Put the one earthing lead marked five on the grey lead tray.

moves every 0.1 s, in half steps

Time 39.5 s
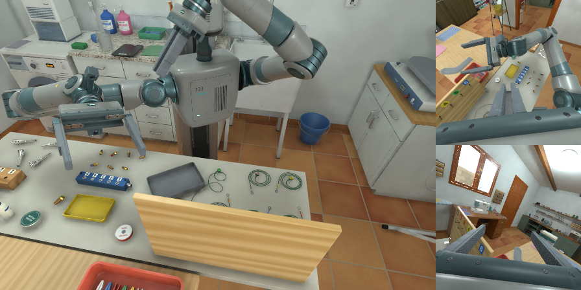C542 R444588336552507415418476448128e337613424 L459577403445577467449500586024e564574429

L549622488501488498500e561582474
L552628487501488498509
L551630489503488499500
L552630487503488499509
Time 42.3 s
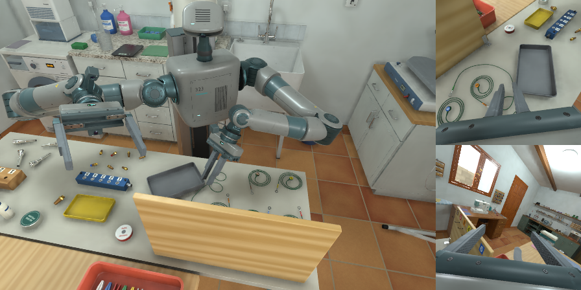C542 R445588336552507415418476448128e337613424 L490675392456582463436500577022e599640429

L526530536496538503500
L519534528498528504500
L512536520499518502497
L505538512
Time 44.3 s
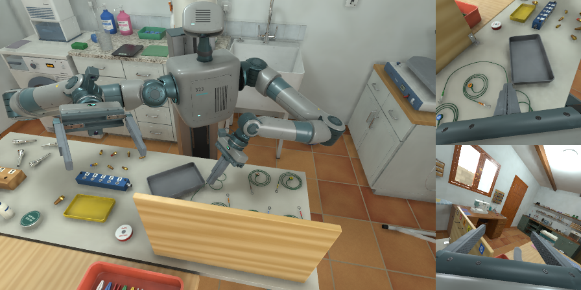C542 R445588336552507415418476448128e337613424 L492679395448580469449500586000e607647435

L492382469497494505500
L493372462497492505500
L494366456497492505500
L495362450496490503500
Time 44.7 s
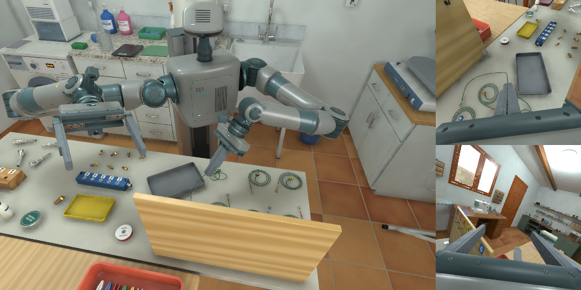C542 R445588336552507415418476448128e337613424 L491660388448578466445499584000e604635432

L495360445496490503500
L495360445496490503500
L495360445498492504500
L495358445498492504500
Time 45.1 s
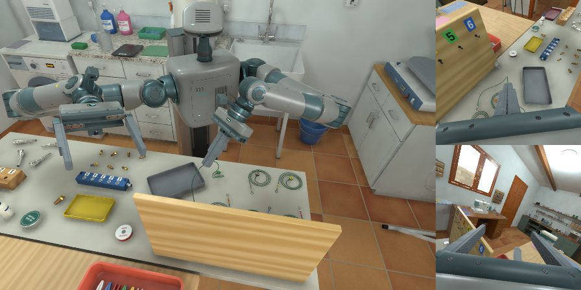C542 R445588336552507415418476448128e337613424 L490638379449577463441500581000e599621428

L496358448496490503500
L493356453495490504500
L492358464495492504500
L489362474
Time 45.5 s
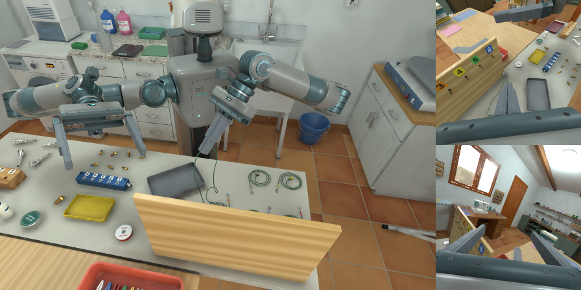C542 R445588336552507415418476448128e337613424 L488616371449576459437499578000e593606427

L488368485
L486372497496502503500
L480376512496506503500
L477380526496508503500
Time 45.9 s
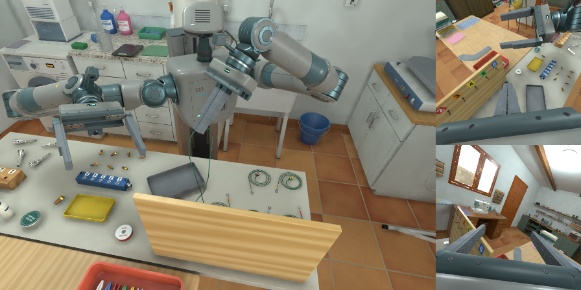C542 R445588336552507415418476448128e337613424 L486596371448575459438500579000e586593427

L471390541497508501500
L467404555499508502500
L461424565500510500500
L457444572501512498500
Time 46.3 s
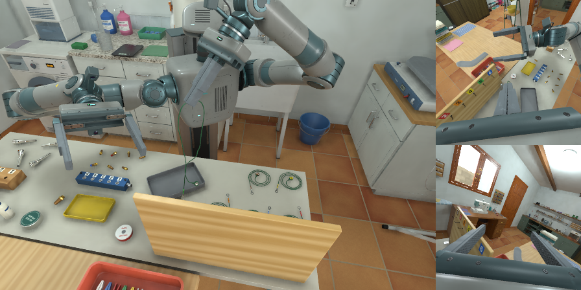C542 R445588336552507415418476448128e337613424 L481582377446574461442500581000e581583429

L457464577501512498500
L455478580501512498500
L454488584501512498500
L454492584501512498500
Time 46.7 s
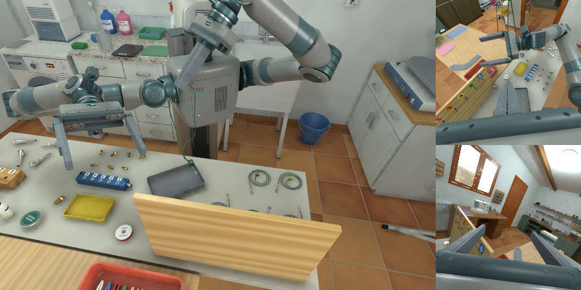C542 R445588336552507415418476448128e337613424 L473577391444575466448500585000e577578431

L462494573501510498500
L470496557501508498500
L483496536
L492498520
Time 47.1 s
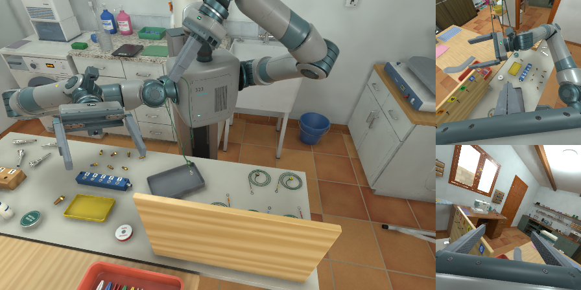C542 R445588336552507415418476448128e337613424 L468577399444576468451500587000e574575431

hold
hold
hold
hold
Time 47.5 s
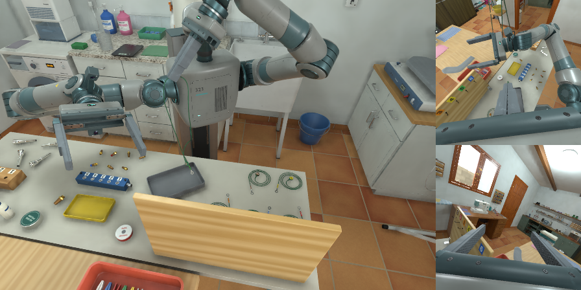C542 R445588336552507415418476448128e337613424 L468577399443576468451500587000e574575431

hold
hold
hold
hold
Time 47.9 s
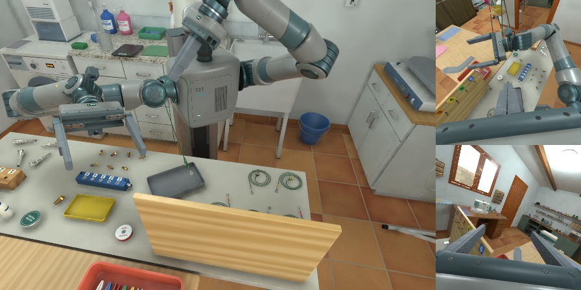C542 R445588336552507415418476448128e337613424 L468577399443576468451500587000e574575431

hold
hold
hold
hold
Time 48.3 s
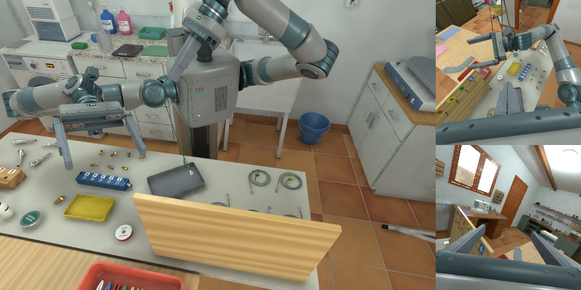C542 R445588336552507415418476448128e337613424 L468577399443576468451500587000e574575431

hold
hold
hold
hold
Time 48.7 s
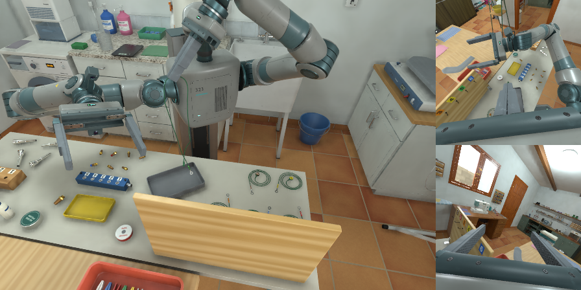C542 R445588336552507415418476448128e337613424 L468577399443576468451500587000e574575431

hold
hold
hold
hold
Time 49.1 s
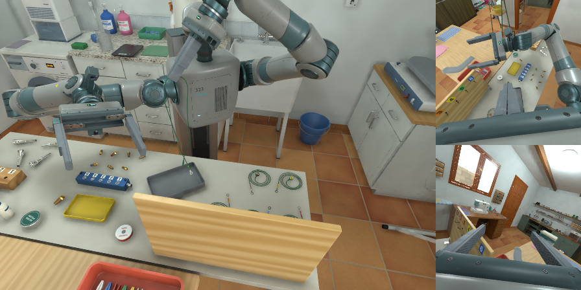C542 R445588336552507415418476448128e337613424 L468577399443576468451500587000e574575431

hold
hold
hold
hold
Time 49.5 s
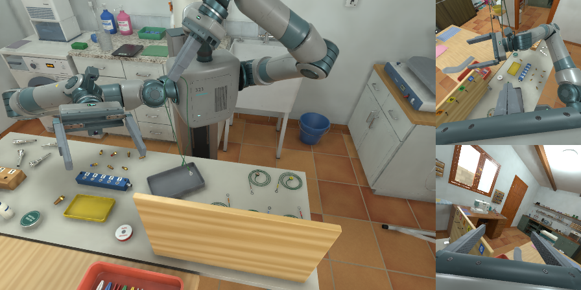C542 R445588336552507415418476448128e337613424 L468577399443576468451500587000e574575431

hold
hold
hold
hold
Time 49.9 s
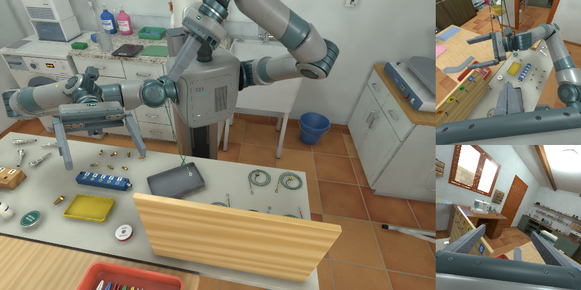C542 R445588336552507415418476448128e337613424 L468577399443576468451500587000e574575431

hold
hold
hold
hold
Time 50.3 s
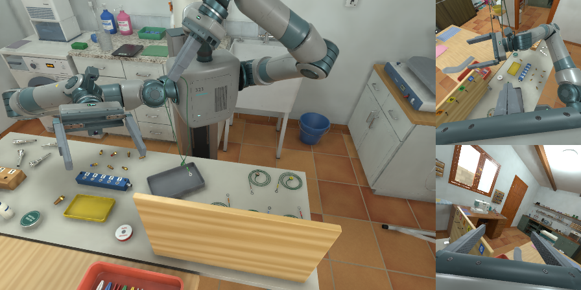C542 R445588336552507415418476448128e337613424 L468577399443576468451500587000e574575431

hold
hold
hold
hold
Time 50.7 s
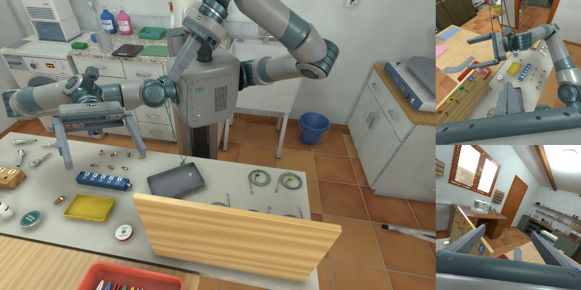C542 R445588336552507415418476448128e337613424 L468577399443576468451500587000e574575431

hold
hold
hold
L509508514
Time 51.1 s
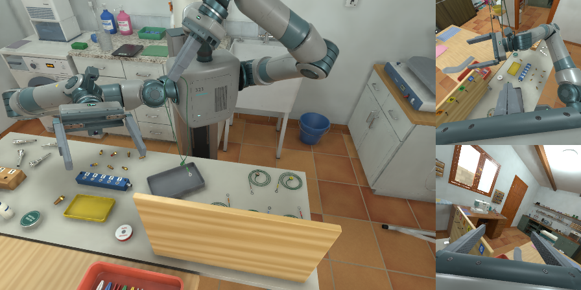C542 R445588336552507415418476448128e337613424 L468577399443576468451500587000e574575431

L518518525
L530532543
L537542554503500499500
L543548561
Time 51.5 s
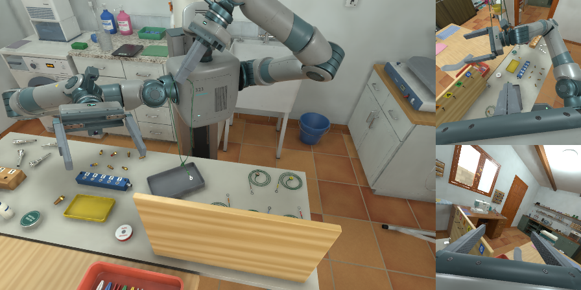C542 R445588336552507415418476448128e337613424 L472582405444576468451500587000e579577432

L541554560
L525560543
L505568521
L473568483
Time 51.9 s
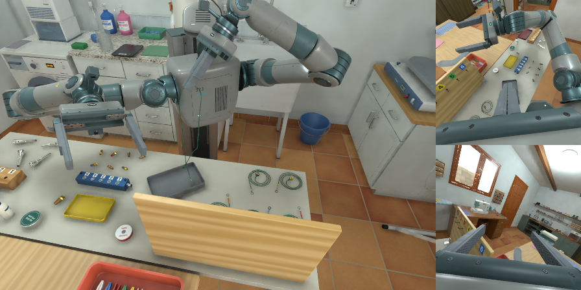C542 R445588336552507415418476448128e337613424 L476592411444577469451500587000e586582432

L446562451
L430558431501500498500
L423556423
L421556422
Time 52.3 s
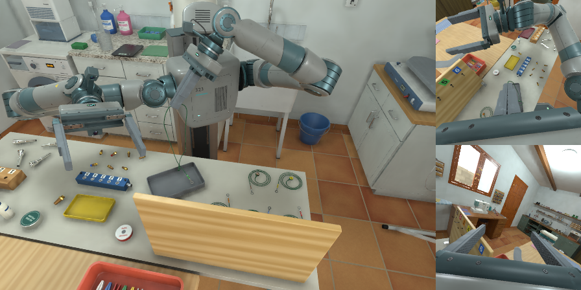C542 R444588336552507415418476448128e337613424 L465602400444577470451499587000e579587427

L418560428
L417568443
L414578462
L416588483498498499500
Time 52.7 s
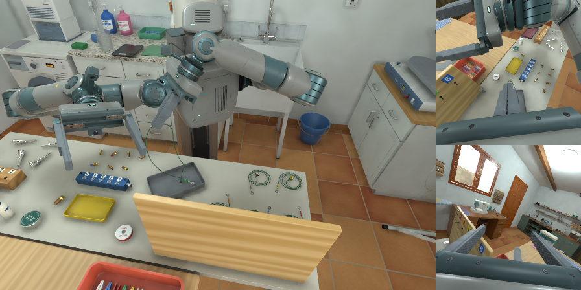C542 R445588336552507415418476448128e337613424 L451613391445578470451499587000e568593421

L423596500
L436602523
L454604541500498500500
L481604558501498498500
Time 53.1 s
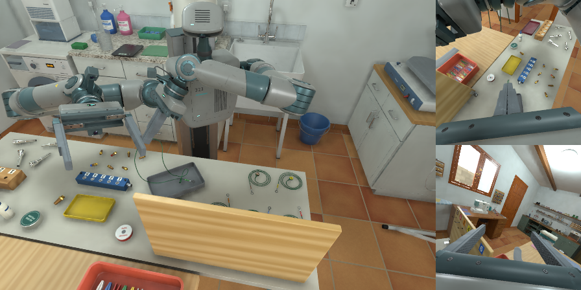C542 R444588336552507415418476448128e337613425 L441630394445578469450500587000e560599417

L509600568
L539594572
L559586572501500498500
L575582564
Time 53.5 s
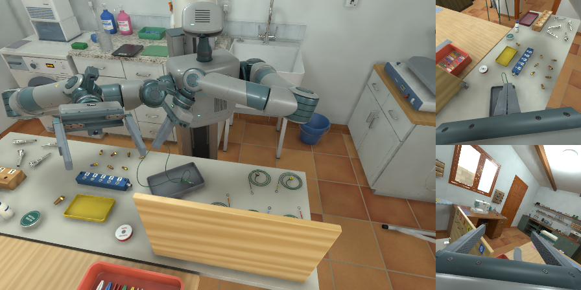C542 R445588336552507415418476448128e337613425 L447645405446578469450500586000e564606416

L585580554504500497500
L592580535
L599580518504498497500
L604576505
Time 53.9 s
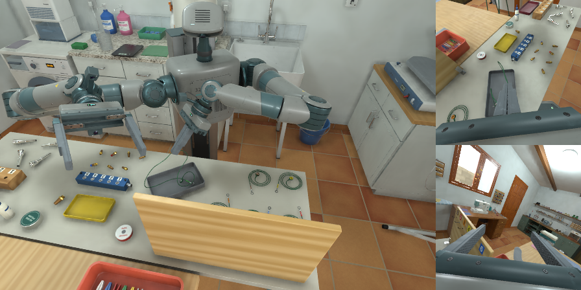C542 R445588336552507415418476448128e337613424 L461658410447579469449499586000e578615418

L610570497
L615558493
L616552486502500496500
L599552480
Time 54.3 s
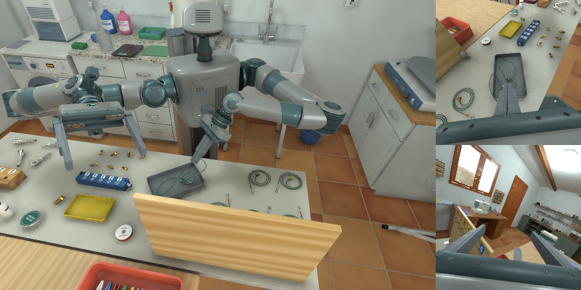C542 R445588336552507415418476448128e337613424 L479667408448580470449499586000e596626426

L569554471502498496500
L511552465e503536504
L456548463e450526471
L421538470
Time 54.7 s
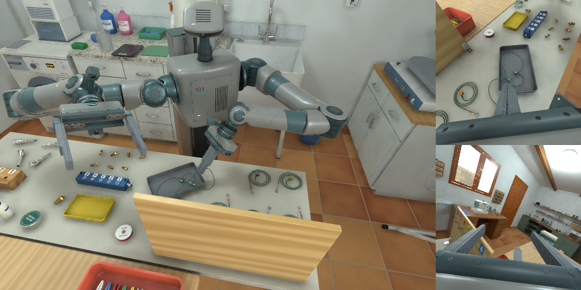C542 R445588336552507415418476448128e337613424 L480676402449581470448499586000e600632429

L413534481499500497500
L420526497
L431524511
L438522519
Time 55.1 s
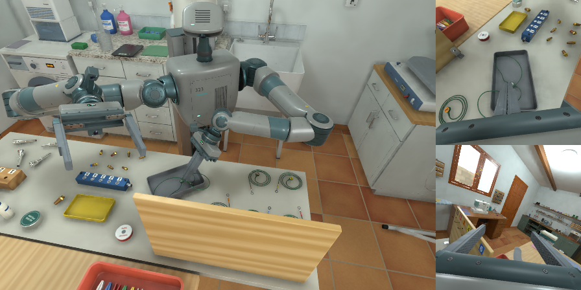C542 R445588336552507415418476448128e337613424 L469680401450581470448499586000e587635422

L442520524500498500500
L451518524
L464512522
L478506516
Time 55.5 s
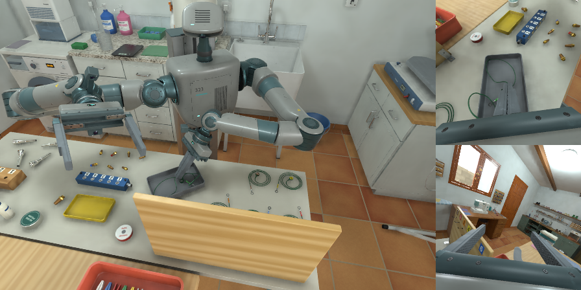C542 R444588336552507415418476448128e337613424 L460684404450581470448499585000e578637418

hold
L497500505
hold
hold
